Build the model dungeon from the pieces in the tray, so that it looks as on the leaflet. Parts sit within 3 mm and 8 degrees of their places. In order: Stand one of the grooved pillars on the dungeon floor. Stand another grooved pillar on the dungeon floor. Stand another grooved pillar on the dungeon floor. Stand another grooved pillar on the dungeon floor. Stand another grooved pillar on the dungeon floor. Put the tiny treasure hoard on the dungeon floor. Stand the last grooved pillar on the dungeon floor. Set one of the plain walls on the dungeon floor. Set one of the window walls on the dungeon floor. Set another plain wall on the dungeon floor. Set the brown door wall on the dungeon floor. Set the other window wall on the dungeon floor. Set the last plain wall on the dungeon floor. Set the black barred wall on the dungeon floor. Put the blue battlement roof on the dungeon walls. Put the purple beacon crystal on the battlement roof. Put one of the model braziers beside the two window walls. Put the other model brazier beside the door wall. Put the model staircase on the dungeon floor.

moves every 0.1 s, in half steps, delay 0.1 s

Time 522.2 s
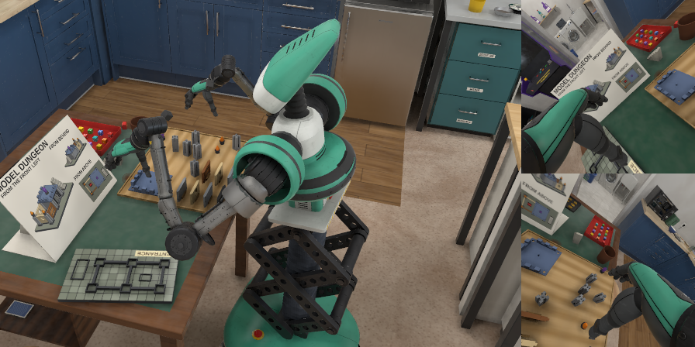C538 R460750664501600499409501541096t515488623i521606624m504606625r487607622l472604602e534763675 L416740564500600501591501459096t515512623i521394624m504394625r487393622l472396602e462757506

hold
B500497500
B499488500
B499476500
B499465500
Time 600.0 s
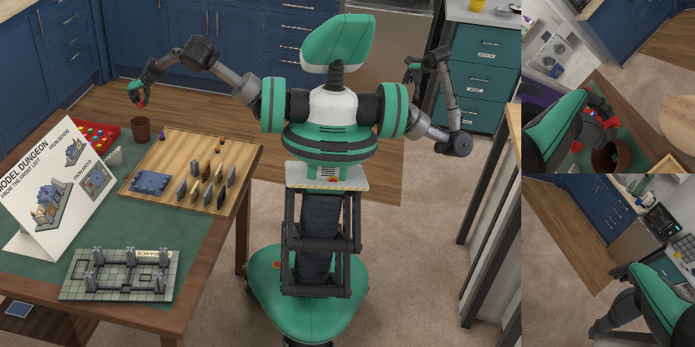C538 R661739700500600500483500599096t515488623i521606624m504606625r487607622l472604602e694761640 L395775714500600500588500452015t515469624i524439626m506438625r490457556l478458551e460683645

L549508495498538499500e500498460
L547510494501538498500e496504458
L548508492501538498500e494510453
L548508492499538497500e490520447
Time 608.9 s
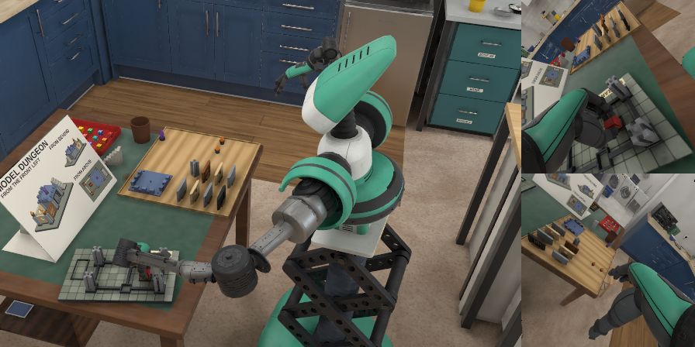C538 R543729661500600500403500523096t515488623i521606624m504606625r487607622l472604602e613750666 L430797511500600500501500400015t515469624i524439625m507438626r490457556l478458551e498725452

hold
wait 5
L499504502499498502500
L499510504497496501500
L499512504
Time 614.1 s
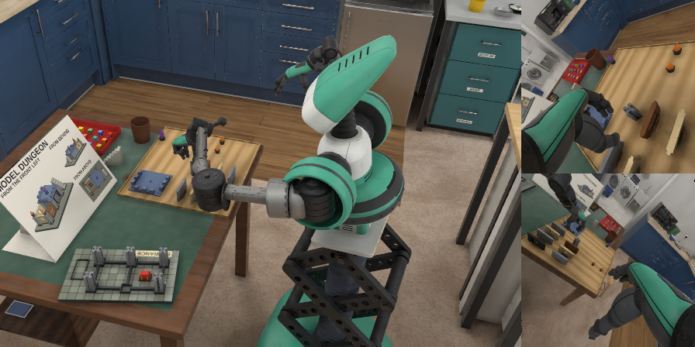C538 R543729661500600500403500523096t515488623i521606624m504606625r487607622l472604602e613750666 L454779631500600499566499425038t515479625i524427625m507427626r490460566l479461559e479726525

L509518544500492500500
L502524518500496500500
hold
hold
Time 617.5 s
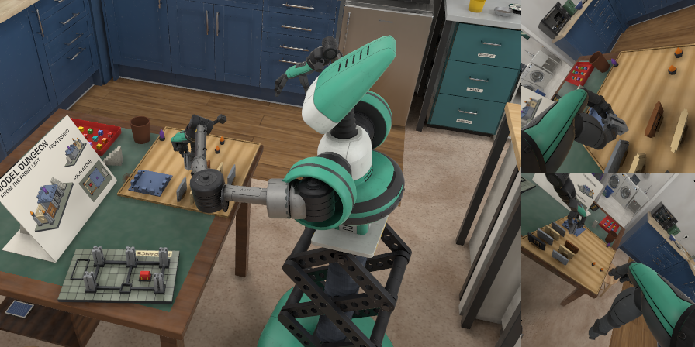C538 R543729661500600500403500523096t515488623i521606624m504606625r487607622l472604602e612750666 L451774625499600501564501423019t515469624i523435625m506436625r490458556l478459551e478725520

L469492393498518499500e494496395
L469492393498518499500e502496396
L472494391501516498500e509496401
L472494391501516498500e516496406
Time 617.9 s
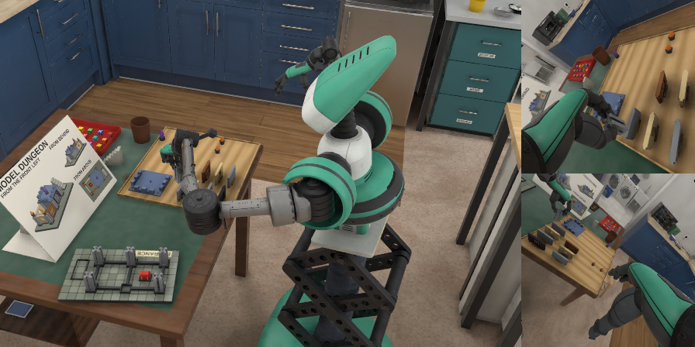C538 R543729661500600500403500523096t515488623i521606624m504606625r487607622l472604602e612750666 L445771602499600500553501415019t515469624i523435625m506436625r490458556l478458551e476724498

L472492391499518497500e520494411
L469492393498518499500e524494417
L469492393500518500500e528496423
L471492393501518498500e530492430
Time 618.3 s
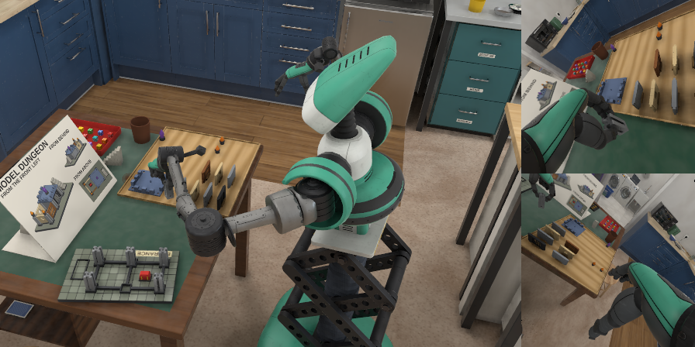C538 R543729661500600500403500523096t515488623i521606624m504606625r487607622l472604602e612750666 L439770580499600501543501410019t515469624i523435625m506436625r490458556l478458551e480723478

L472494391499516497500
L469492393498516499500
L471492393500518500500
L471492393501518498500t500485496i500507498r500499500
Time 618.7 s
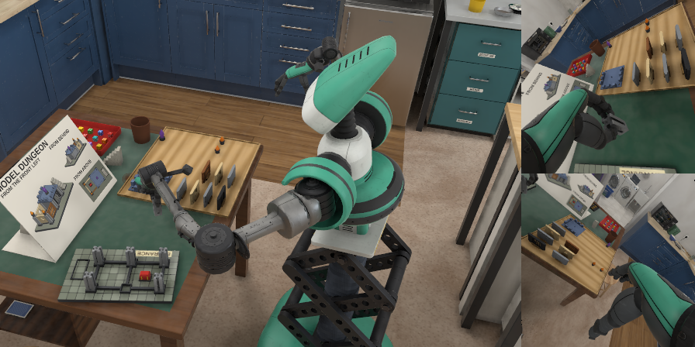C538 R543729661500600500403500523096t515488623i521606624m504606625r487607622l472604602e612750666 L433768557499600500532501405019t515469624i523435625m506436625r490458556l478458551e487721464

L471492393499516497500
L471492393498516499500
L471492393500518500500
L471494395500518500500
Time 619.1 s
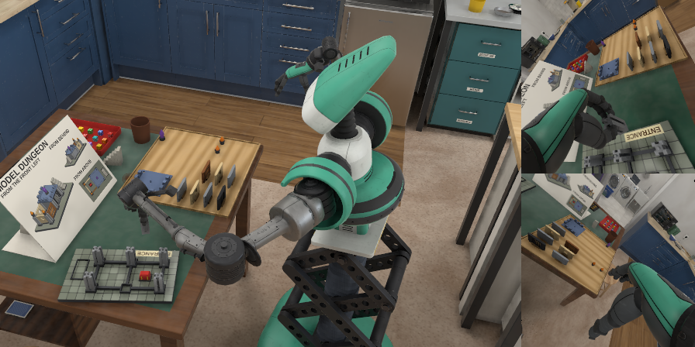C538 R543729661500600500403500523096t515488623i521606624m504606625r487607622l472604602e612750666 L427767535500600500520501402019t515469624i524436625m506436625r490457556l478458551e493721456

L471498395500516500500
L474514399498516499500e504494495
L475536406498514499500
L478558426500512500500
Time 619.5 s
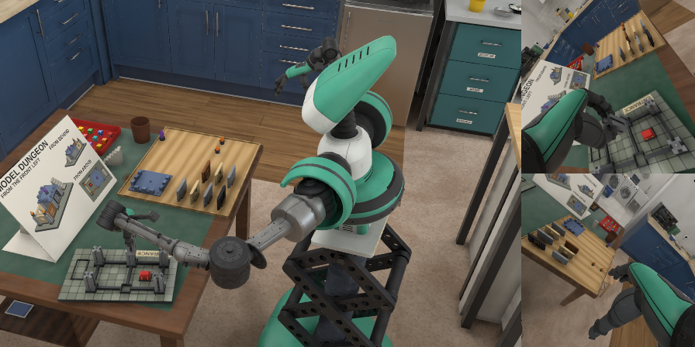C538 R543729661500600500403500523096t515488623i521606624m504606625r487607622l472604602e612750666 L421767512500600501508501400019t515469624i524436625m506436625r490457556l478458551e496720454

L485578449500508500500
L491576471
L496560488497502501500
L500536496
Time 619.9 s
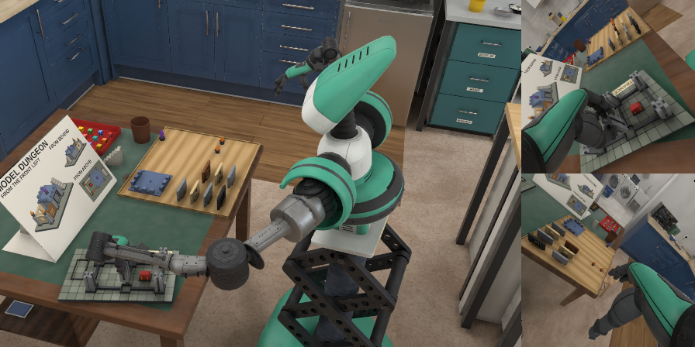C538 R543729661500600500403500523096t515488623i521606624m504606625r487607622l472604602e612750666 L418782501500600501502501400019t514469624i524436625m506436625r490457556l478458551e494723456

hold
L502502501500500500500
hold
hold
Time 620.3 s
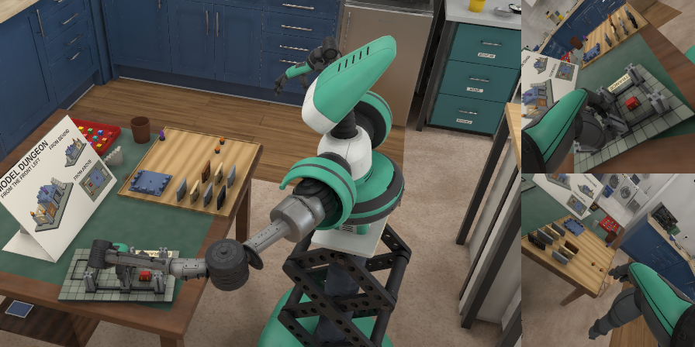C538 R543729661500600500403500523096t515488623i521606624m504606625r487607622l472604602e612750666 L418786500500600500501500400019t514469624i524436625m506436625r490457556l478458551e494725456

L497506501
L496512500502498501500
L497514501t502485495
L498510499
L500510500
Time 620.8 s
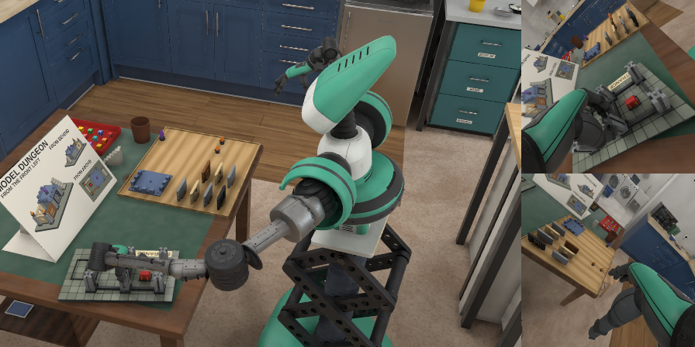C538 R543729661500600500403500523096t515488623i521606624m504606625r487607622l472604602e612750666 L417788500499600501502501400019t515469624i524436625m506436625r490457556l478458551e494726457

L500512500
L500514500
L500510500
hold
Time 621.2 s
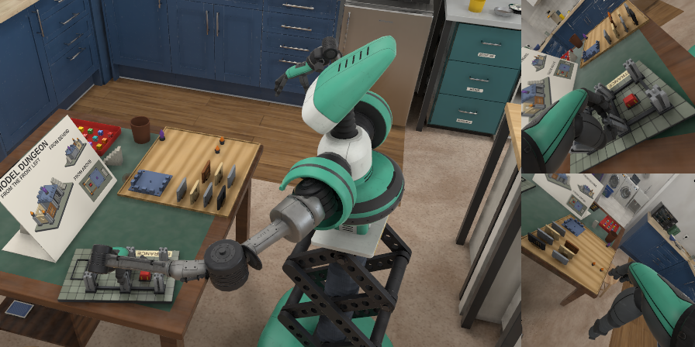C538 R543729661500600500403500523096t515488623i521606624m504606625r487607622l472604602e612750666 L417791500499600501502501400019t515469624i524436625m506436625r490457556l478458551e493726457

hold
hold
hold
Lt501492498i499503499m500504498
Lt499500500i500500501m500501500
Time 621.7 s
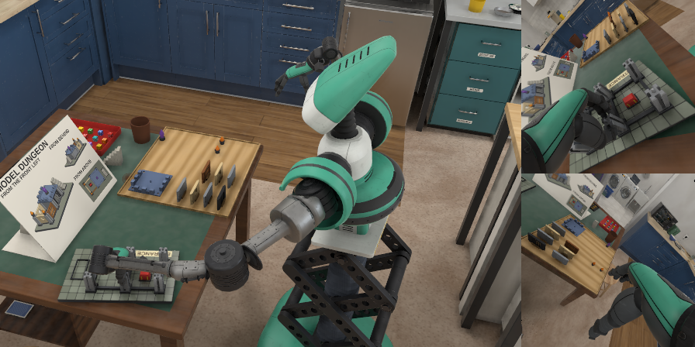C538 R543729661500600500403500523096t515488623i521606624m504606625r487607622l472604602e612750666 L417791500499600501502501400019t515469624i524436625m506436625r490457556l478458551e494727457

Lt500501500i500499500m500499500
Lt500501500i500498500m500498500
Lt500501500i500497500m500497500
Lt500502500i500497500m500497500
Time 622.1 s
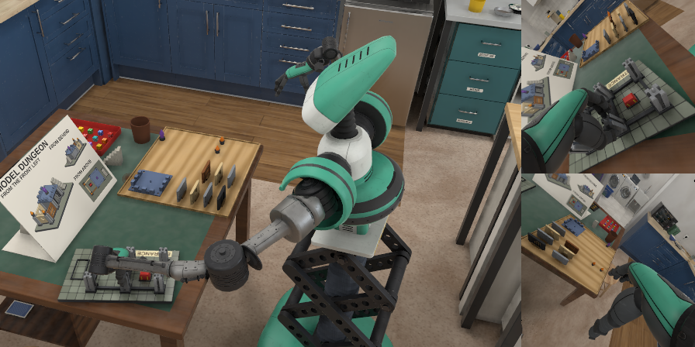C538 R543729661500600500403500523096t515488623i521606624m504606625r487607622l472604602e612750666 L417791500499600501502501400022t515472624i524435625m507435625r490457556l478458551e494727457

Lt500505500i500496500m500495500r500502503l501502502
Lt500505500r500503504l500501503
Li500497500r500502506l501502505
Lr500501505l500501504
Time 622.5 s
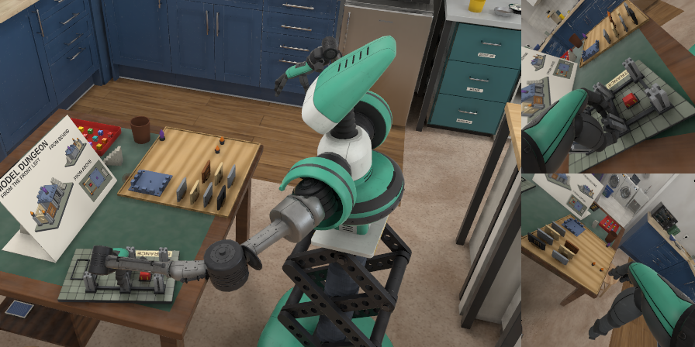C538 R543729661500600500403500523096t515488623i521606624m504606625r487607622l472604602e612750666 L417791500499600501502501400031t515476624i524430625m507430625r490459559l478459553e494727457

L500488500
L500470500r500500502l500500502
L503450510500496500500r500500502
L509438529500490500500r500500502l501500502
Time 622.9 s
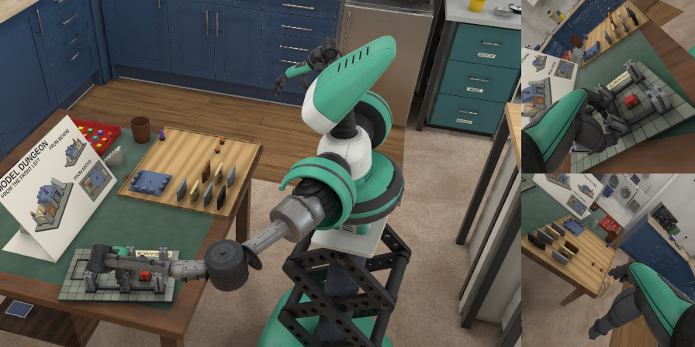C538 R543729661500600500403500523096t515488623i521606624m504606625r487607622l472604602e612750666 L417789500499600501502501400034t515477624i524429625m507429625r490460564l478460557e494726457

L516446555500482500500t500496500i500504500m500505500r500500502l501501502
L523474583500472500500e515482482
L527498600498464499500t500496500i500504500
L528506604500462500500t501500500i499500500m499500500
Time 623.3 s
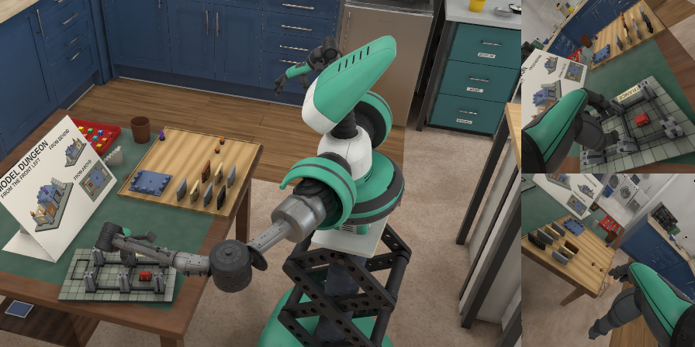C538 R543729661500600500403500523096t515488623i521606624m504606625r487607622l472604602e613750666 L420779511499600501515501401028t515474624i524432625m507432625r490460566l479461559e497722453

L528510604500462500500t501495499i499502499m500502499r500500499l500500499
L528510604500462500500t500499500i500502500m500502500r500499500l500499500
L528506604500462500500t500497500i500501500m500501500
L529506605502462501500t500493498i500504499m500504499r500500498l500499498
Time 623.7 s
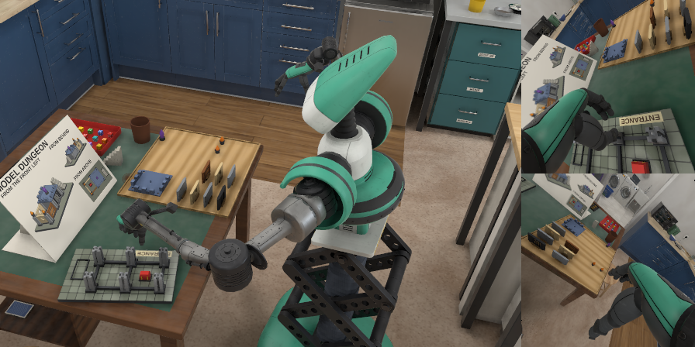C538 R543729661500600500403500523096t515488623i521606624m504606625r487607622l472604602e613750665 L426780533499600500541500409022t516471624i523434625m506435625r490460566l479461559e496722454

L528506604502462501500t500500501i500501500m500500501r500501500l500501500e468506541
L528508604500462500500t500498500m500501500l500501500
L528506604500462500500t500494499i500503500m500503499r500500498l500500499
L528506604500462500500t500502500i500500501m500499500r500499501l500500501
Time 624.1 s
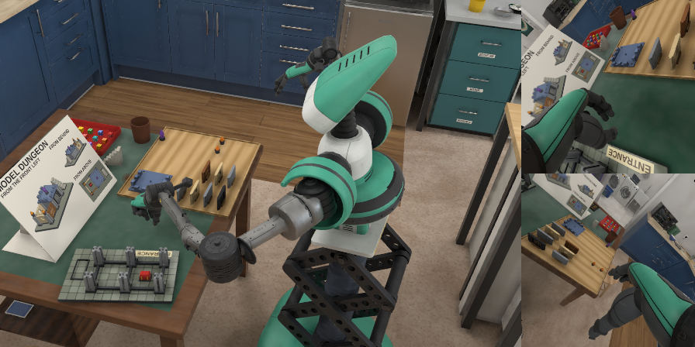C538 R543729661500600500403500523096t515488623i521606624m504606625r487607622l472604602e613750665 L432782555500600500564500423019t515469624i523435625m506436625r490460566l478461559e489724463

L528506604500462500500
L528506604500462500500r500500502
L528508604499462502500e470518604
L528508602499462502500e476514611
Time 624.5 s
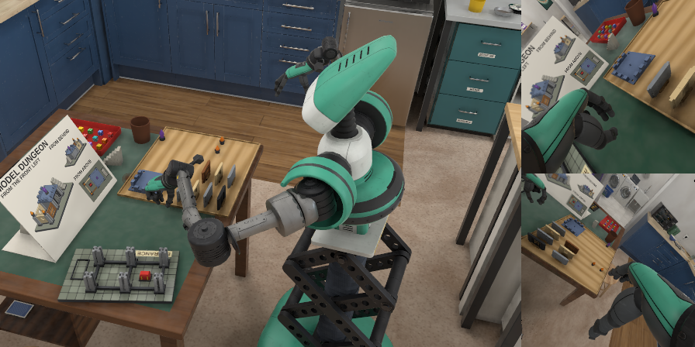C538 R543729661500600500403500523096t515488623i521606624m504606625r487607622l472604602e613750665 L438783577500600500582500443020t515470624i523436626m506435625r490460566l478461560e481729480

L529506600499464502500e485514614
L527506595500466500500e496514614
L523508577500472500500e503510595
L515512551499482502500
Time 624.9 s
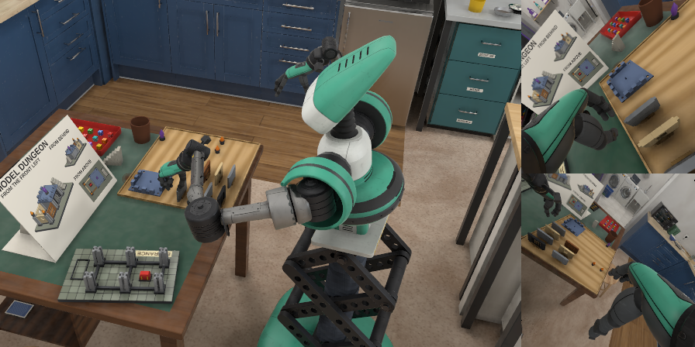C538 R543729661500600500403500523096t515488623i521606624m504606625r487607622l472604602e613750666 L443785598500600500594500466021t515471624i523435626m506435625r490460566l478461560e478732504

L507510526499490502500
L503504510
hold
hold
